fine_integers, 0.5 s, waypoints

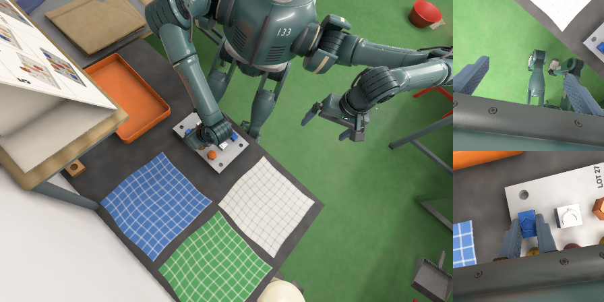R 440 -107 43, -20 -46 -87, -91 41 0, 21. L 356 270 237, 0 0 -100, 0 -100 0, 110. Base. Camera 769 12 800, -39 2 -92, -33 93 16
44042,-10693,4306,14570,-22440,3937,2122,35637,26975,23742,31409,6,6,11000,0,0,0

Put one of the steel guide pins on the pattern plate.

43964,-10765,5010,14668,-22407,3882,3622,35586,26889,23775,31418,10,18,11000,-20,-9,-5
